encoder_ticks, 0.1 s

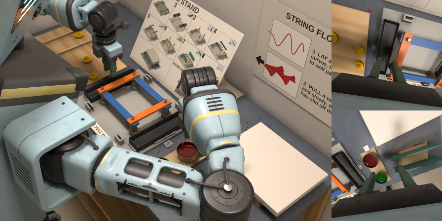R joints 113 71 -80 128 92 -95 76, 394 -318 147, 0 0 -100, -33 -94 0, 62. L joints 108 34 -83 109 83 -94 66, 468 128 100, 1 1 -100, -14 -99 -1, 29. Torso joints 401. Base. Camera -193 -803 995, 51 51 -69, 71 -71 -1
3329,2856,1136,3504,3095,966,2916,62,3277,2436,1104,3288,2991,974,2802,29,401,0,0,2048

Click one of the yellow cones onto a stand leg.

3330,2857,1136,3504,3096,966,2916,62,3277,2534,1101,3320,2998,988,2738,29,400,0,0,2048
